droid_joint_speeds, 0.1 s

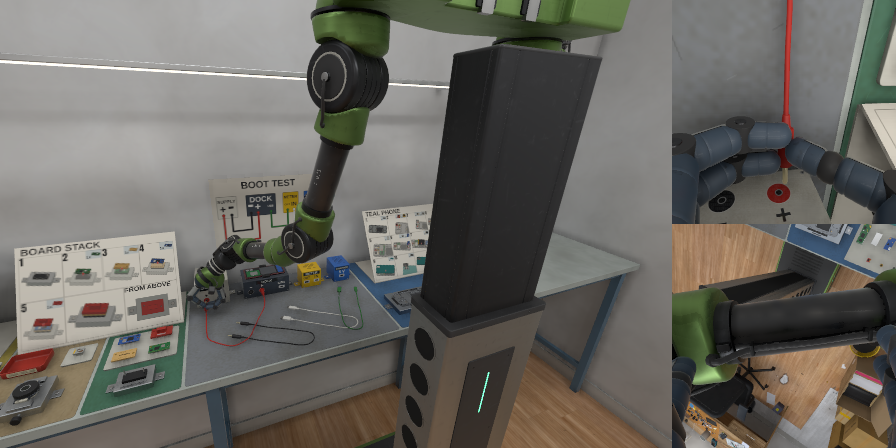R joints 62 56 129 -1 111 1, 171 -383 1563, -20 37 -91, 40 -82 -42, 126, tips 0 -75 146, 12 74 147, -12 74 147. L joints 29 11 63 -54 -55 -96, 466 546 880, 2 21 -98, 4 98 21, 0, tips 0 10 129, 12 -4 127, -12 -9 131. Torso joints 832. Base. Camera -509 480 1525, 87 -36 -35, -37 -93 2

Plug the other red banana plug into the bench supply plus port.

[0.00, 0.00, 0.00, 0.00, 0.00, 0.00, 0.00, 0.000, 0.000, 0.000, 0.000, 0.000, 0.000, 0.000, 0.000, 0.000, 0.00, 0.04, -0.09, -0.03, 0.02, 0.05, 1.00, 0.000, 0.000, 0.000, 0.000, 0.000, 0.000, 0.000, 0.000, 0.000, 0.000, 0.000, 0.000, 0.00]
